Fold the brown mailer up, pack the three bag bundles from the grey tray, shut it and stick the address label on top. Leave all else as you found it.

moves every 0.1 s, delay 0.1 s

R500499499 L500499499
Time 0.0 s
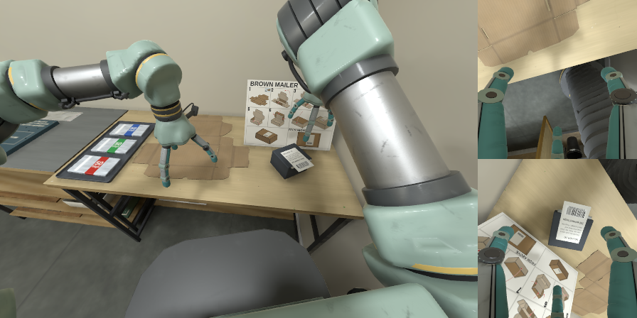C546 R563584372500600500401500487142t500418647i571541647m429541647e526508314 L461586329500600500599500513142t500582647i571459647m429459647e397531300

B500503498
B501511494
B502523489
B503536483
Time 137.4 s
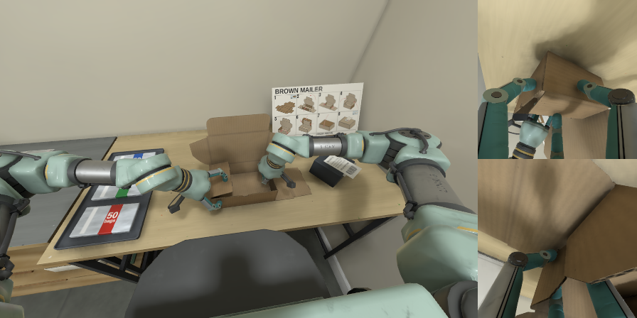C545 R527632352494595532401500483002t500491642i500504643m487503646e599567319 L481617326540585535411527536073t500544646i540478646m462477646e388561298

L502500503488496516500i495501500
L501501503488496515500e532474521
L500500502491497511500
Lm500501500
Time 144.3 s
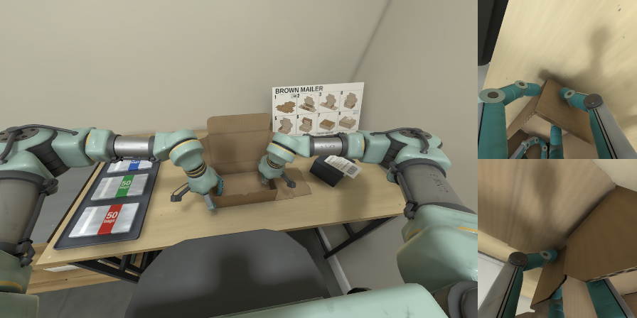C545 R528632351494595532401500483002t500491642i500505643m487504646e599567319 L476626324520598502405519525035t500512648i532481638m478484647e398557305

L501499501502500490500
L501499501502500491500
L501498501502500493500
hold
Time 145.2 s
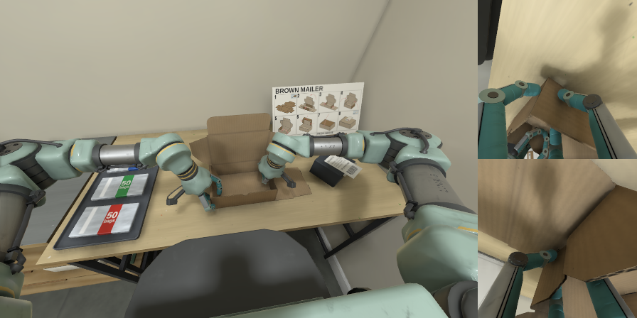C545 R528632351494595532401500483002t500491642i500505643m487503646e599567319 L476626324530595503408528526034t500508645i532481638m477480650e392561301

Lt500484491m505511499
Lt500486492m506512498
hold
hold
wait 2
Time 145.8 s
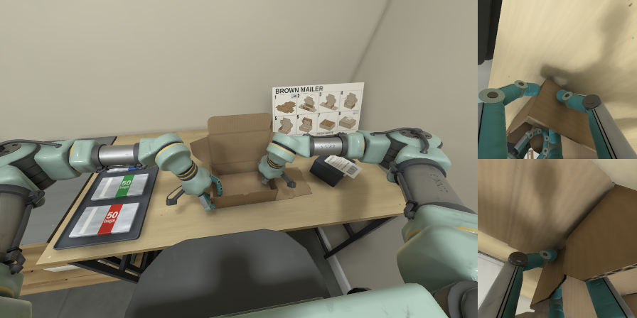C545 R528632351494595532401500483002t500491642i500505643m487503646e599567319 L476626324530595504408529526034t500507645i532481638m477480650e392562300

hold
L503498502
L502499501
L500499501
L499499501
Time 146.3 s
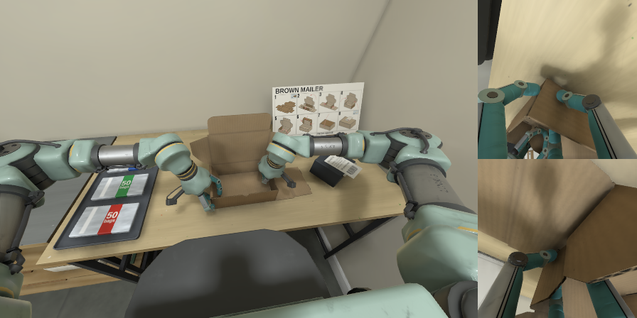C545 R528632351494595532401500483002t500491642i500505643m487504646e599567319 L475626324531595504408529526034t500507645i533481638m477480651e391562300

L498498501
L498498500
L498498500
hold
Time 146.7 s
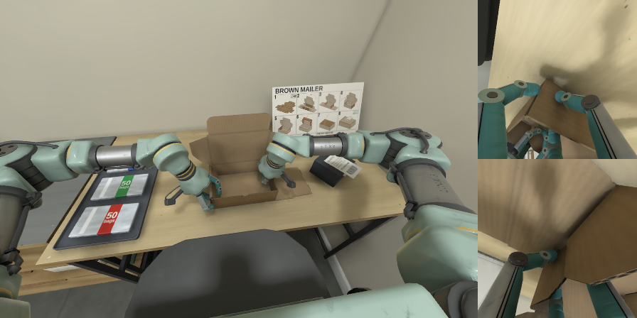C545 R527632351494595532401500483002t500491642i500505643m487504646e599567319 L474626324531595504408529526033t500504644i533481638m476478651e390562299

Lt500488492
Lt500487492
Lt500486491
hold
Lm507515497
Lt500487491i499500500
hold
Lt500506502
Lt500511504
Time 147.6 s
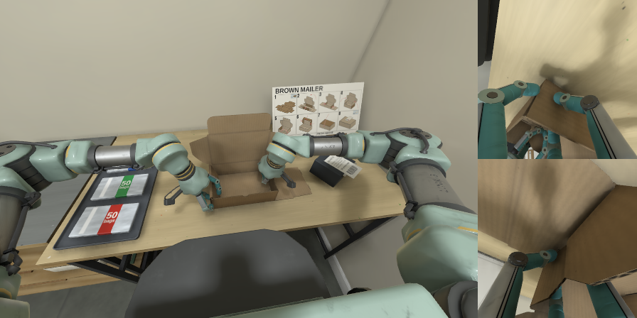C545 R527632351494595532401500483002t500491642i500505643m487504646e599567319 L474626324531595504408529527033t500503643i533481638m476477651e390562299

Lt500514505
Lt500510503m507510498
Lt500501500m506508499
Lt500494498
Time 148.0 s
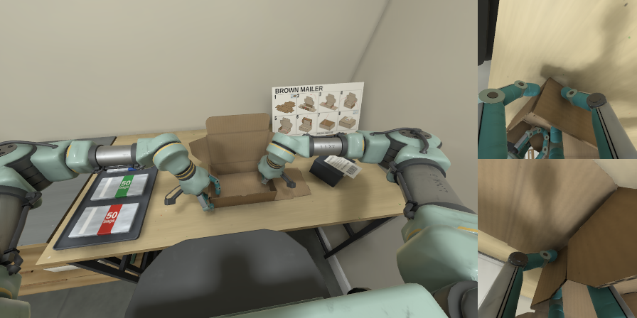C545 R527632351494595532401500483002t500491642i499505643m487504646e599567319 L475626324531595504408529527039t500517648i532481638m476483651e390562299

Lt500491498m505507500
Lt500493498
Lt500494498
Lt500492496m505507500
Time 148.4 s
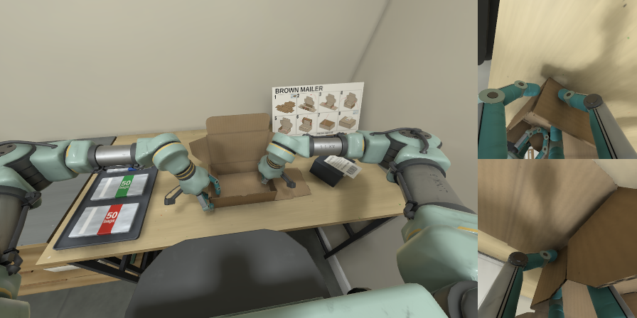C545 R527632351494595532401500483002t500491642i499505643m487504646e599567319 L474626324531595504408529526035t500509646i532481638m476483653e390561299

Lt500490494
Lt500489493
Lt500489493
Lm505508500
Lt500500497m494498499
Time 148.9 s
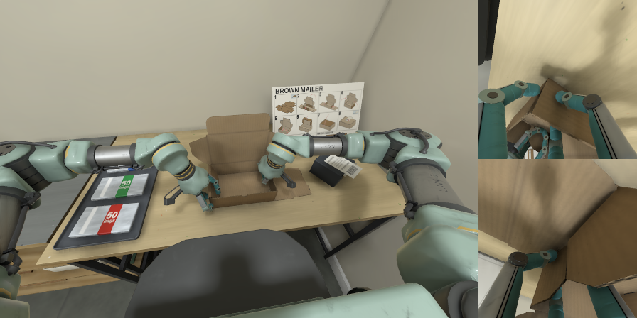C545 R527632351494595532401500483002t500491642i499505643m487504646e599567319 L474626324531595504408529526033t500505643i532481638m475480655e390562299

Lt500508499m492500499
Lt500510500m491501499
Lt500514502m490503498
Lt500505503m490503498
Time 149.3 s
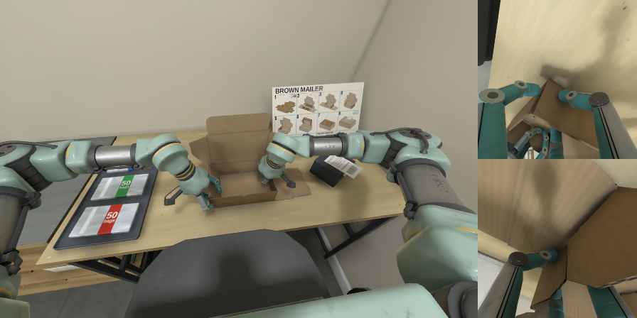C545 R527632351494595532401500483002t500491642i499505643m487504646e599567319 L474626324531595504408529526048t500517643i532481638m465479653e390562299

Lt500499502m491501498
Lt500495501m496500498
Lm505500498
Lm512501498
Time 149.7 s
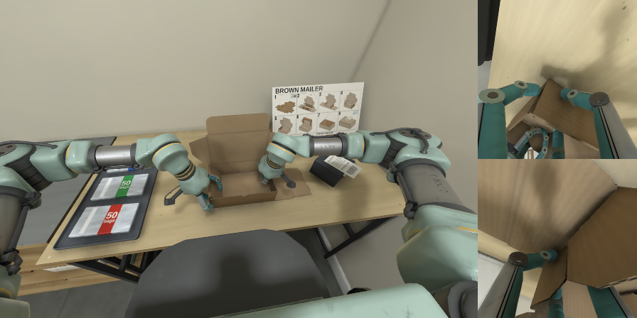C545 R527632351494595532401500483002t500491642i499505643m487504646e599567319 L474626324531595504408529526048t500514645i532481638m461477651e390562299

hold
hold
hold
L502499499499500504500
